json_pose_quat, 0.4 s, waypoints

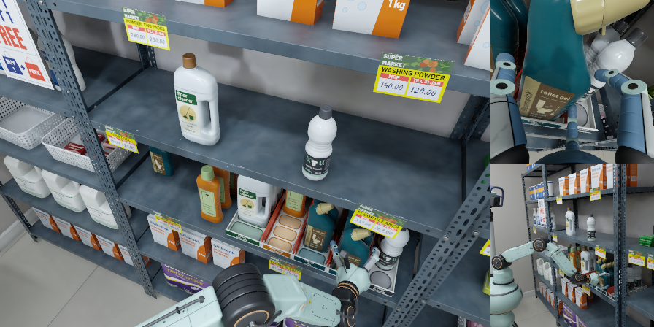R 647 -461 112, 96 -12 -25, -13 -99 0, 110, tips 0 -95 141, 41 24 147, -40 23 147. Base. Camera -39 -378 1071, 66 30 -69, 41 -91 0
{"arm": {"position": [0.647, -0.461, 0.112], "rotation": [0.041, 0.789, -0.049, 0.610], "gripper": 0.110, "thumb": [0.000, -0.095, 0.141], "index": [0.041, 0.024, 0.147], "middle": [-0.040, 0.023, 0.147]}, "base": [0.000, 0.000, 0.000]}

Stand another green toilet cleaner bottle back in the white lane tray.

{"arm": {"position": [0.648, -0.465, 0.112], "gripper": 0.109, "thumb": [0.000, -0.094, 0.141], "index": [0.040, 0.024, 0.147], "middle": [-0.040, 0.024, 0.147]}}
